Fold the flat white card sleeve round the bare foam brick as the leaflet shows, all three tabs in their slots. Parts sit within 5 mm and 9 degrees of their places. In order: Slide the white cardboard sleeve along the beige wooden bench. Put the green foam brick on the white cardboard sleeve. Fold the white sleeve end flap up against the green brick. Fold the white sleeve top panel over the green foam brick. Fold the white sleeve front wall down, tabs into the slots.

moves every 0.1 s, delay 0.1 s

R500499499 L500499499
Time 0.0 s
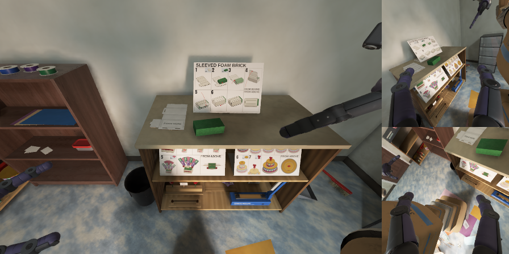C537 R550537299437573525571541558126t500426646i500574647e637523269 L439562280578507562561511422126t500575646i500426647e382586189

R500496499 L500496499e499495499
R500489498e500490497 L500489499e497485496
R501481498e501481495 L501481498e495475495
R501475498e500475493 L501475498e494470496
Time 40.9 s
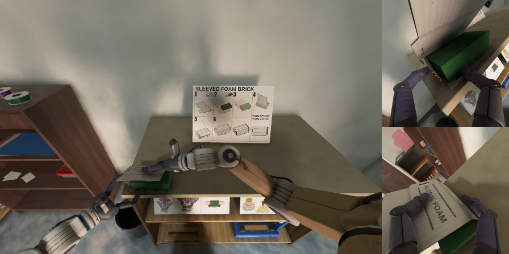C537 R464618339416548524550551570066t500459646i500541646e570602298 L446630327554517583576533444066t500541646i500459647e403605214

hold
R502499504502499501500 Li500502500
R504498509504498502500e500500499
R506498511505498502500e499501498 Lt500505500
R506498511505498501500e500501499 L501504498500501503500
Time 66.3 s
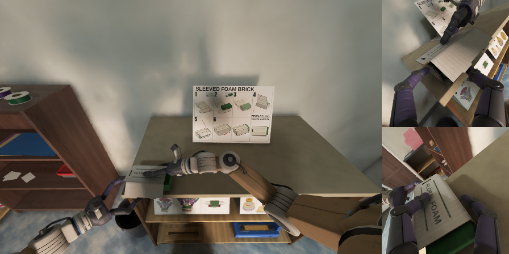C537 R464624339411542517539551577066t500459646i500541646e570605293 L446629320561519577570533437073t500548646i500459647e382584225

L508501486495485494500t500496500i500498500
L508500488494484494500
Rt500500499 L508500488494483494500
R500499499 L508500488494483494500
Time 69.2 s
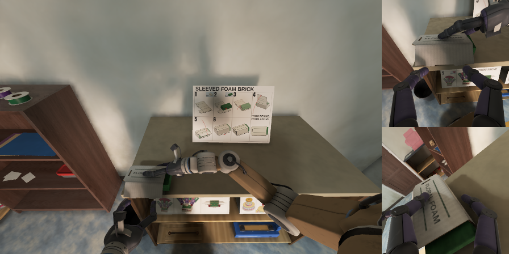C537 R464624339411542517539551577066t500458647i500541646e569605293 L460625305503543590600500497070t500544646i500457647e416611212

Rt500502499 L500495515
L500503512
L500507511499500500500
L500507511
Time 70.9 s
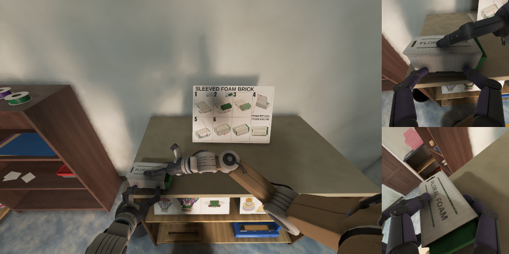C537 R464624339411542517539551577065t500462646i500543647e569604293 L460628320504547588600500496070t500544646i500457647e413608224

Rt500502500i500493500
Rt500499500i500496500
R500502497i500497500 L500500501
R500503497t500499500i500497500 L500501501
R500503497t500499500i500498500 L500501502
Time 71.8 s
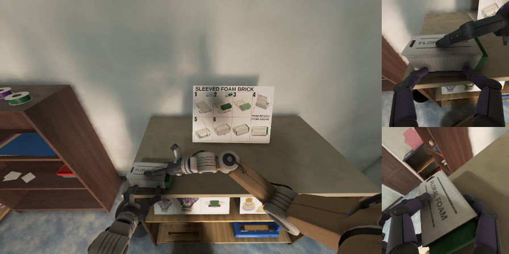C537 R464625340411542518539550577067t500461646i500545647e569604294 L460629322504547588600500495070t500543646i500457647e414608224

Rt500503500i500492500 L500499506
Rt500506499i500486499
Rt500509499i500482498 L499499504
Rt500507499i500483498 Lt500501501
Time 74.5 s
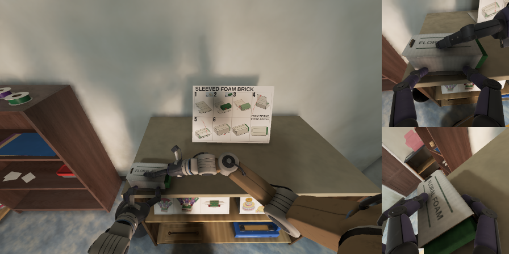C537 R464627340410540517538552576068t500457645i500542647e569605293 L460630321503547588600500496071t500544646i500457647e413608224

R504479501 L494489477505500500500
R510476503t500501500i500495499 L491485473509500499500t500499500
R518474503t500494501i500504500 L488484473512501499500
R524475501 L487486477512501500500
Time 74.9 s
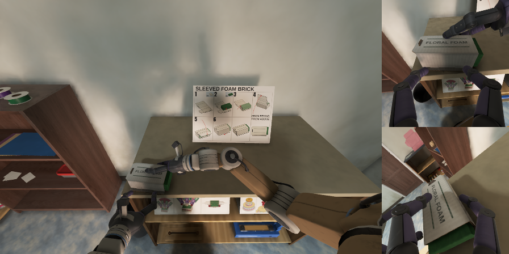C537 R466620340411542517539551577055t500464645i500536646e571604295 L458626313504541591600500496071t500545647i500457647e411608217

R517483500 L492491486508500500500
R507494499t500499500
hold
R500499499
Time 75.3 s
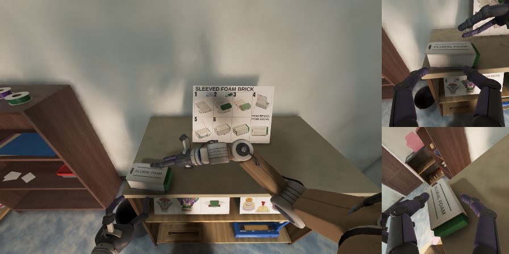C537 R473613341411542518539551577065t500458646i500540646e575602297 L454622307505531595600500495070t500544647i500457647e406607210

hold
R505496498
R520489495 L500498499
R532482492500501500500e522499496 L500497499
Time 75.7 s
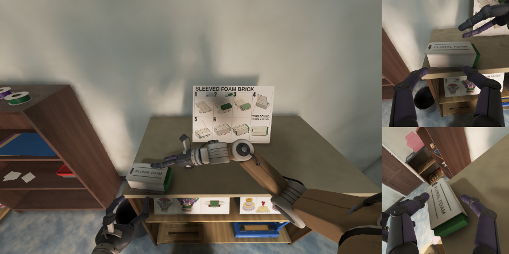C537 R473613340411542517539551577065t500459646i500540646e576602297 L455622307504531595600500495070t500544647i500457647e407607210

R534480491e503507487
R527485493e478514482
R515493496e477510488
hold
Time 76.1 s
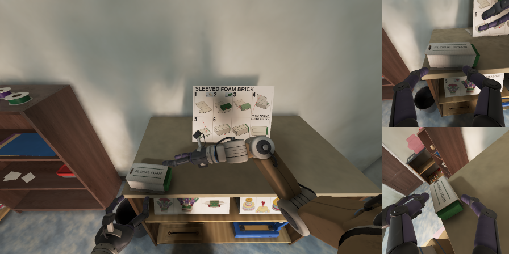C537 R486606338411542519540551576065t500459646i500540646e577605291 L454622307504531595600500495070t500544647i500457647e406607210

L500499499
hold
hold
hold
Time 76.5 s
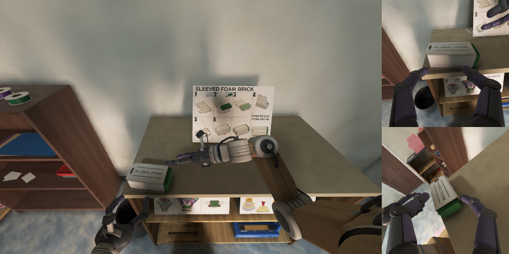C537 R487606338411542518540551576065t500459646i500540646e575606290 L454622307504531595600500495070t500544647i500457647e406607210

hold
R501499499
hold
hold
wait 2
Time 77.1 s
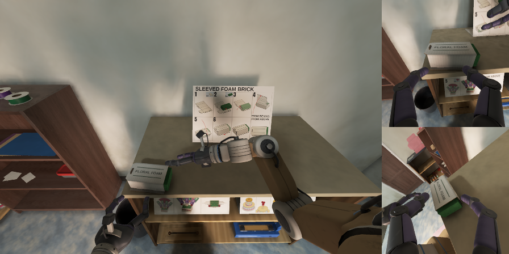C537 R488606338411542518540551576065t500459646i500540646e575606290 L454622307504531595600500495070t500544647i500457647e406607210

hold
hold
hold
hold
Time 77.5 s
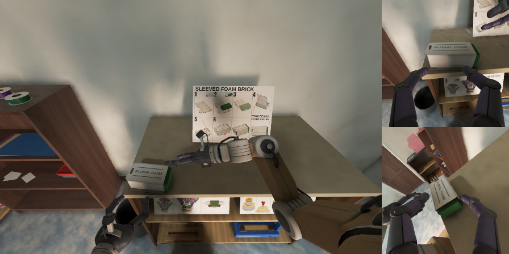C537 R488606338411542518540551576065t500459646i500540646e575606290 L454622307504531595600500495070t500544647i500457647e406607210

hold
hold
hold
hold
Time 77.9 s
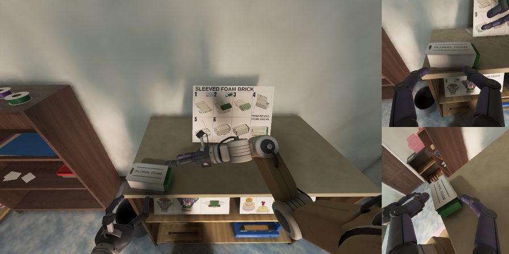C537 R488606338411542518540551576065t500459646i500540646e575606290 L454622307504531595600500495070t500544647i500457647e406607210

done
